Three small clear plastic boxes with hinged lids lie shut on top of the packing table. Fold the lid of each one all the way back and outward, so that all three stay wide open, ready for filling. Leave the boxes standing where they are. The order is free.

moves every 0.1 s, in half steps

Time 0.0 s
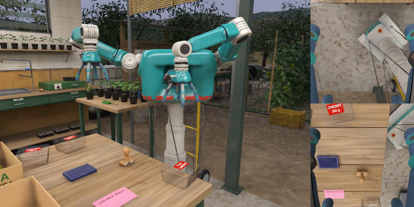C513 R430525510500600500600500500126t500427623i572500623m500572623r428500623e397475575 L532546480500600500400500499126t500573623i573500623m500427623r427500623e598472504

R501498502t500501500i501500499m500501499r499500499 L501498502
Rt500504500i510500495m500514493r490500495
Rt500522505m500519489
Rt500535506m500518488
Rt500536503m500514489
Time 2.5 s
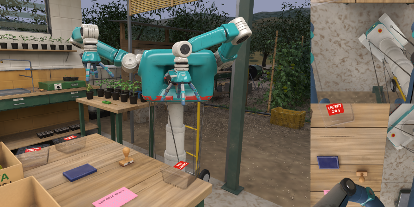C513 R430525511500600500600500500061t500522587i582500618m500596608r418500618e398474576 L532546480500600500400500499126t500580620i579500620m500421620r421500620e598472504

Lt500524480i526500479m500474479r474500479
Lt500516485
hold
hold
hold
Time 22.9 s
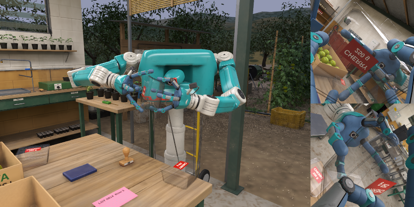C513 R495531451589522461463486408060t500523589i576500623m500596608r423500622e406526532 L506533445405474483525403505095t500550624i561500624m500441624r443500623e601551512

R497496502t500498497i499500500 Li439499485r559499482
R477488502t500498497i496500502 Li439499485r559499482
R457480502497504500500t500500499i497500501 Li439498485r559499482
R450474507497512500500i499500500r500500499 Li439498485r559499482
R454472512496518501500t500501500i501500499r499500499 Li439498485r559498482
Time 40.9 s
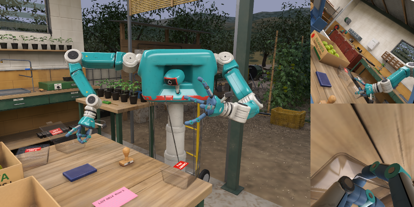C513 R412604506476587457457450425060t500523588i509500619m500596608r498500617e391504565 L539542451405474483525403505126t500588613i588500613m500412613r412500614e628560522

L500498500
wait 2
Ri486500491r508500495
Ri509500500r490500502
Ri509500499r491500500
Ri519500506r483500507
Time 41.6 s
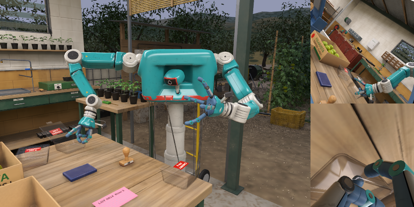C513 R412604506476587457457451425060t500523588i515500618m500596608r491500617e391504564 L539542451405474483525403504126t500588613i588500613m500412613r412500614e627560522

Ri519500507r481500508
Ri520500505r481500507
Ri521500503r479500505
Ri521500501r479500503
Ri521500500r479500502
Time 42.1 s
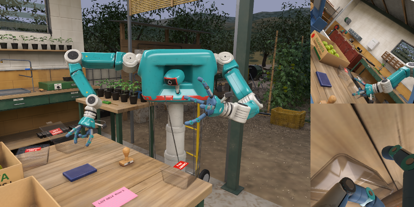C513 R412604506476587457457451425060t500523588i545500626m500596608r462500627e391504564 L539542451405474483525403504126t500588613i588500613m500412613r412500614e627560522

Ri521500498r478500500
Ri521500496r478500498
Ri518500496r478500496
Ri513500497r479500494
R500494500i509500498r482500494
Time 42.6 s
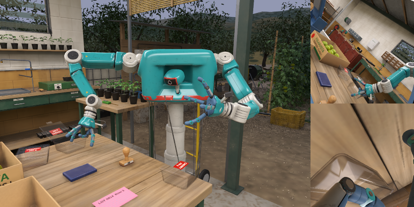C513 R412604506476587457457451425060t500523588i570500622m500596608r433500624e391504564 L539542451405474483525403504126t500588613i588500613m500412613r412500614e627560522

R502478503502504506500i508500498r486500495
R506460505505506511500i507500498r490500496
R509450506507506510500i507500498
R510444503509508508500i505500498
R503436498509506506500
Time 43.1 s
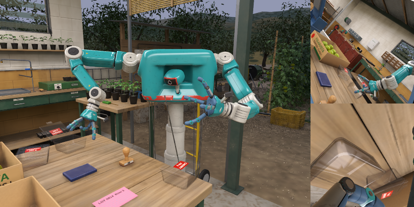C513 R413592507467587464456452424060t500523588i581500619m500596608r418500619e391500564 L539542451405474483525403505126t500588613i588500613m500412613r412500614e627560522

R497426490510506500500
R492430479506512495500
R484438465504520495500
R476456451498530497500t500500499
R473474440492538499500
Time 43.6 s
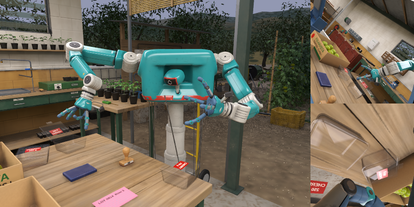C513 R410577499465589472444456430060t500523588i582500619m500596608r418500619e392493565 L539542451405474483525403505126t500588613i588500613m500412613r412500614e627560522

R470484435490544500500
R469484434488546501500t500500499
R467484435490546503500e511526445
R469484438490542503500
R483490463493526500500
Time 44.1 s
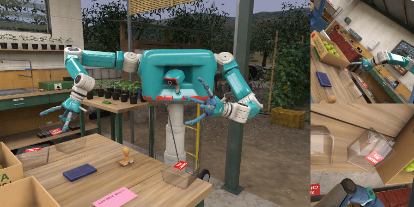C513 R401573480454587481420450466060t500523586i582500619m500596608r418500619e394500551 L539542451405474483525403504126t500588613i588500613m500412613r412500614e628560522

R495494489
hold
hold
R475522493500500503500
R449544488498500504500
